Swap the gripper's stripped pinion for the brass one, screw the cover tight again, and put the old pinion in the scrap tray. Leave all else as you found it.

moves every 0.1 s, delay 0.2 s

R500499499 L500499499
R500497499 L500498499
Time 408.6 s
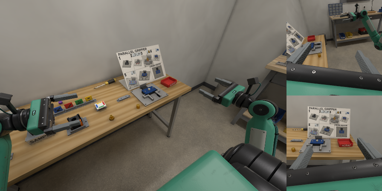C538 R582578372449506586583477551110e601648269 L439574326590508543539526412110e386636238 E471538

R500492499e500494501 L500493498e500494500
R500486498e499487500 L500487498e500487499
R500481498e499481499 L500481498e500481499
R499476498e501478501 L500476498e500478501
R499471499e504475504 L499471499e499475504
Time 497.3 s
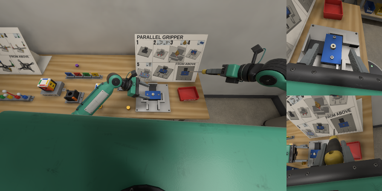C563 R588612342456565562587547513033e661555230 L510653334582557498498500400074e403644270 E504563

hold
hold
hold
hold
hold
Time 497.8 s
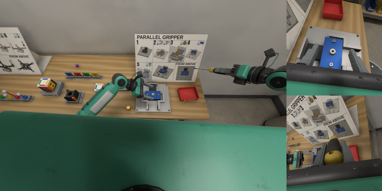C563 R593611343454561565585551511033e661555227 L513654333581559498498500400074e405645271 E504563

R497498499 L498500499
hold
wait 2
L502502499
L505506500
L507511500
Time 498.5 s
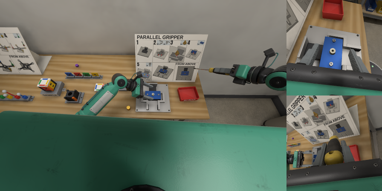C563 R592611343454561565585551511033e661555227 L513654333581559498498500400074e405645271 E504563

L507513500
L505512499
L501509499
L499505499
L499502499
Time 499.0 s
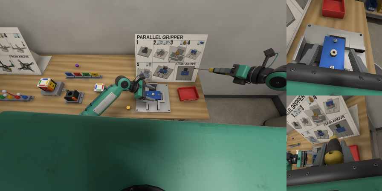C563 R592611343454561565585551511033e661555227 L516660333581559498498500400074e407646270 E504563

hold
L499499499501500500460
L499499499501500500460
L499500499500500500460
L499500499500500500490
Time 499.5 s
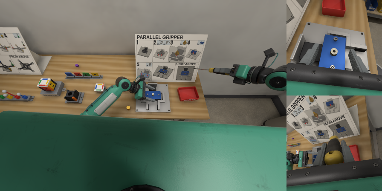C563 R592611343454561565585551511033e661555227 L516661333581559499498501400058e407646269 E504563

L499500499500500500490
L499500499500500500490
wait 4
L499497499
L499493499
L500487500
L500483499
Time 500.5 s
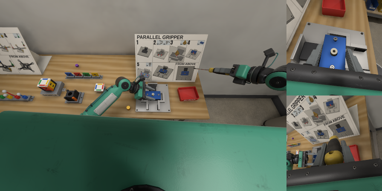C563 R592611343454561565585551511033e661555227 L516660333581559499498500400057e407646269 E504563

L499479499
L496478499
L488481499
L477486497
L461491496
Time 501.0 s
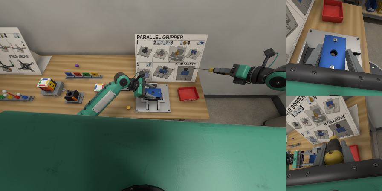C563 R592611343454561565585551511033e661555227 L514651333581559499498500400057e406645272 E504563

L449496494
L442499494
L441502494
R499499499 L442505495
L445510495
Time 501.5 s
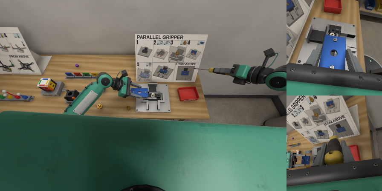C563 R593611343454561565585551512033e661555227 L489649331581559499498501400057e386638263 E504563

L455517496
L466524496
L478529497
L487530498
L493525499
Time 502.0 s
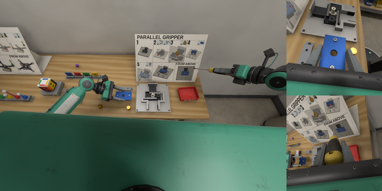C563 R593611343454561565585551511033e661555228 L468659330581559498498500400057e374631252 E504563

L496519499
L498511499
L499505499
hold
hold
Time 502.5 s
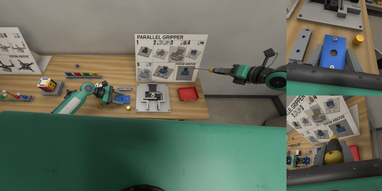C563 R593611343454561565585551511033e661555228 L466668329581559498498500400057e375632250 E504563

hold
L500499500500499500517
hold
hold
hold
L500497499
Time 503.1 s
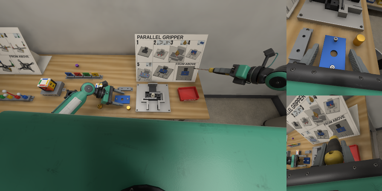C563 R593611343454561565585551511033e661555228 L466668330581559499498500400074e375632250 E504563

L501493499
L503484499
L505474499
L510469500500501499468
L517469501
L527473501
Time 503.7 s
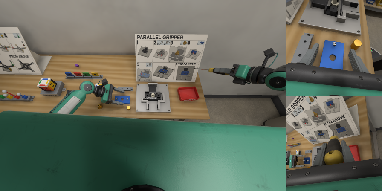C563 R593611343454561565585551511033e661555228 L468660330581559499499500400074e374631253 E504563

R499499499500499500500 L538480502500500500500e523515520
L546488503
L550495503
L550499503
L550502503
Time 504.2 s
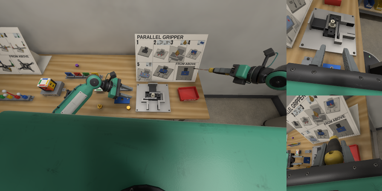C563 R592611343454561564585551512033e661555228 L487650331581559498498500400042e386638263 E504563

L547503503
L543504503
L534503502
L523502501
L511501500
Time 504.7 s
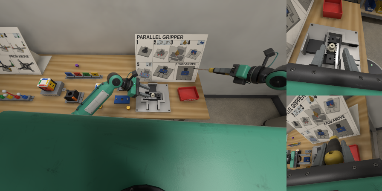C563 R592611343454561564585551512033e661555228 L512652333581558498498500400042e405645271 E504563

L503500500
hold
L499499499
hold
L499502499
L499506499
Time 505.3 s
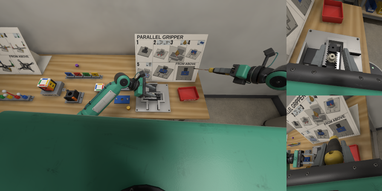C563 R592611342454561564585551512033e661555228 L516653333581558499498500400042e407645272 E504563

L499511499
L499515499
L499515500
L498512500
L498507499
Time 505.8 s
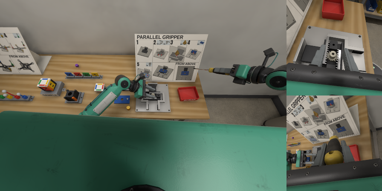C563 R592611343454561564585551512033e661555228 L516659333581558498498500400042e407646270 E504563

hold
L499500499
L500500499500500500460
L500499499500500500460
L499499499500500500464
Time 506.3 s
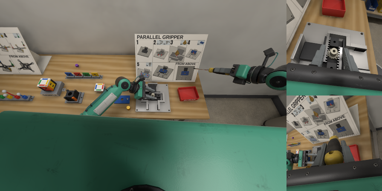C563 R592611343454561564585551512033e661555228 L516661333581558498498500400036e407646269 E504563

L499499499
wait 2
L499497499
L499493499
L499488499
L499484499
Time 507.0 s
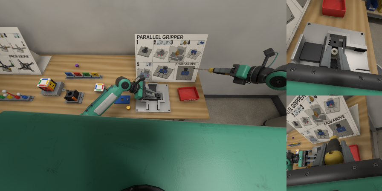C563 R592611342454561564585551512033e661555227 L516660333581558498498500400015e408646270 E504563

L499481499
L501480499
L508481500
L518484501
L533488502
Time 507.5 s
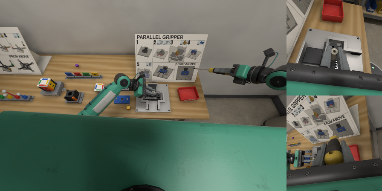C563 R592611343454561564585551512033e661555228 L517652334581559499498500400015e409645273 E504563

L545492502
L553495503
L556496503
L557499503
L556502504
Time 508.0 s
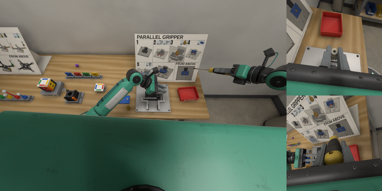C563 R592611342454561564585551512033e661555228 L538648335581559498498500400015e429646281 E504563

L555505504e545493513
L553507503e542491512
L546509503
L538509503
L525508501
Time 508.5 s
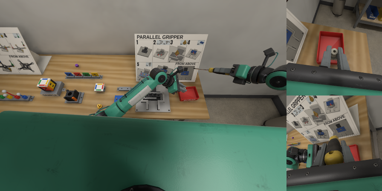C563 R592611342454561564585551512033e661555227 L568650337581559498498500400015e452643287 E504563

L513506500
L504503500
L500500500
hold
hold
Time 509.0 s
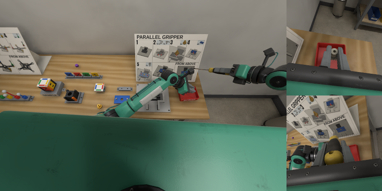C563 R592611342454561564585551512033e661555228 L578654338581558498498500400015e458641287 E504563

L498506499
L498514499
L498522498
L498525498
L498519498
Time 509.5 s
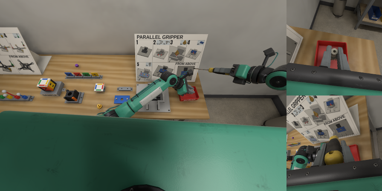C563 R592611342454561564585551512033e661555228 L577659338581558498498500400015e458642285 E504563

L498510499501500500500
L499504500
hold
R499499499
hold
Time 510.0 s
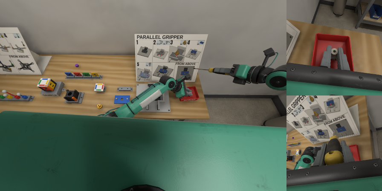C563 R592611343454561564585551512033e661555228 L577665338581558498498500400015e458643284 E504563

L499502499500500501519
hold
hold
hold
L499497499
L497493499
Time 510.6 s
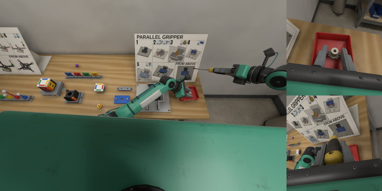C563 R592611342454561564585551512033e660555227 L577666337581559498498500400034e458643284 E504563

L495487499e496499504
L491478498500499500500e492500504
L485471497500498500512e489501502
L473472495500497500500
L462477493500496499500
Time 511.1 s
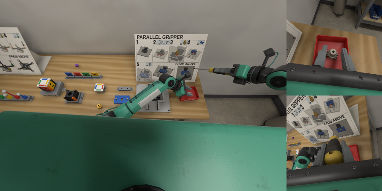C563 R592611342454561564585551512033e660555227 L574657337581559500499500400045e454643285 E504563

L451486492500496499500
L444491491500495500500e456510482
L441494491500494500500e453508480
L441495490500494500500e453506477
L440495490500494500500e453504476
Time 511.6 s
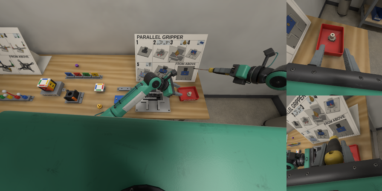C563 R592611342454561564585551512033e661555227 L549650334581559507509501400046e434648276 E504563

L440495490500495500500e452501475
L440495490500495500500e452497474
L440495490500494500500e451494473
L440496490500494500500
L439497491500494500500
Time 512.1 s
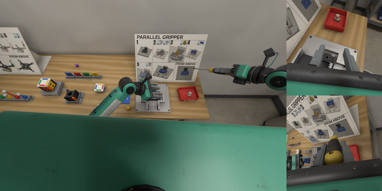C563 R592611342454561564585551512033e661555228 L518647329579559516519501402046e409648263 E504563

L439499491500494499500
L439502490500494499500
L439504490500494500500
L440504491500494500500
L440505491500494500500
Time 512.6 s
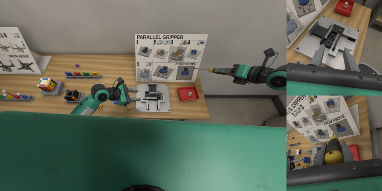C563 R592611343454561564585551512033e661555228 L486647324577558525530501405046e383638245 E504563

L440505490500494500500
L440505490500494500500
L440505491500494500500
L440505491500494500500
L441505491500494500500
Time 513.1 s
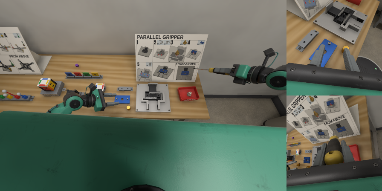C563 R593611343454561564585551512033e661555228 L458649320575558532539501408046e364621230 E504563

L446506492500494500500
L454507493501495500500
L468507495501496501500
L482505496
L492503498500499500500
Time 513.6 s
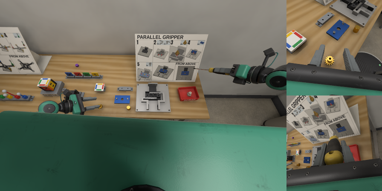C563 R593611343454561564585551512033e661555228 L430652317571558539547502412046e354600212 E504563

hold
hold
L500500499
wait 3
L501500499
hold
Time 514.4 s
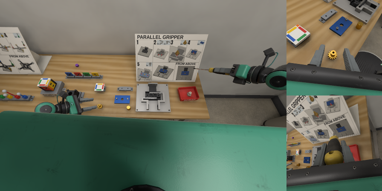C563 R593611343454561564585551512033e661555228 L428653316571558540548502412046e355600210 E504563

hold
hold
L501503500
L504508501
L507515503
L508519503
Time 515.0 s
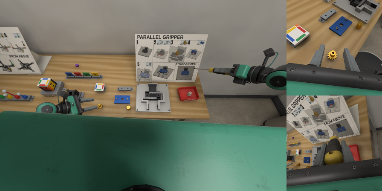C563 R593611343454561564585551512033e661555228 L429655317571558540548502412046e355601211 E504563

L507518502
L504515501499500500500
L501512500
L499509499
hold
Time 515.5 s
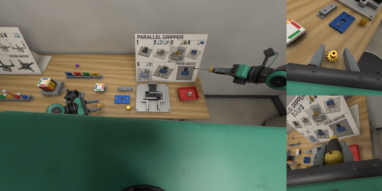C563 R593611343454561564585551512033e661555228 L432664318571558539548501412046e358607214 E504563

L500501499
L500500499500500500460
L500500499500500500460
L499499499500500500460
L499499499501500500478
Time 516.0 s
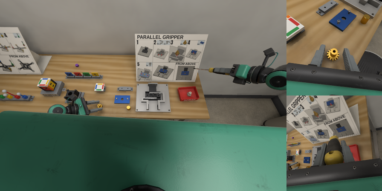C563 R593611343454561564585551512033e661555228 L432665318571558539548501412022e358608214 E504563

hold
hold
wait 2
L502494500
L503486500
L506475500
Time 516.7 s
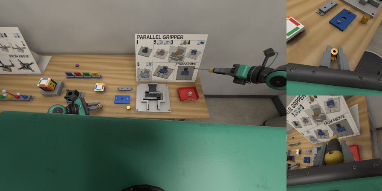C563 R593611343454561564585551512033e661555228 L432665318571558540548501412015e358608214 E504563

L510467501
L520466503500499500500
L530470505
L543479508500499499500
L553486510500499499500
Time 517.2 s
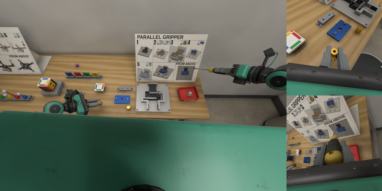C563 R593611343454561564585551512033e661555228 L439651319570559540549501413015e355605218 E504563

L558489511
L560491511500499500500
L560495511500498500500
L561498511
L560502511500499499500
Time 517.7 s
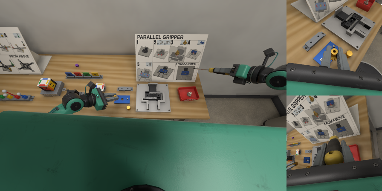C563 R593611343454561564585551512033e661555228 L467645325569559542551501414015e376632231 E504563

L559505511500499500500
L559508511500499500500e575532509
L558509511501498500500e593528494
L552509510e597519483
L542509508e585508481
